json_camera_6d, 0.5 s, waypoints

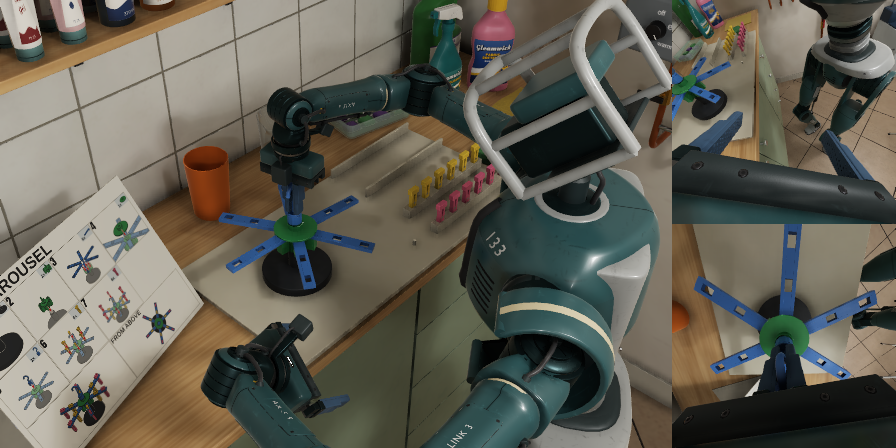R -78 -34 1486, 0 78 63, 86 32 -40, 7. L -23 210 1178, 53 8 84, 48 79 -38, 110. Base. Camera 1091, 0 -78 -63
{"right": {"position": [-0.078, -0.034, 1.486], "rotation": [0.514, -0.541, 0.666, 0.858, 0.320, -0.402], "gripper": 0.007}, "left": {"position": [-0.023, 0.210, 1.178], "rotation": [0.698, -0.606, -0.383, 0.481, 0.792, -0.376], "gripper": 0.110}, "base": [0.000, 0.000, 0.000]}

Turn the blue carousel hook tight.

{"right": {"position": [-0.080, -0.034, 1.486], "rotation": [0.151, -0.621, 0.769, 0.988, 0.096, -0.117], "gripper": 0.055}, "left": {"position": [-0.023, 0.210, 1.178], "rotation": [0.697, -0.606, -0.383, 0.481, 0.792, -0.376], "gripper": 0.110}, "base": [0.000, 0.000, 0.000]}
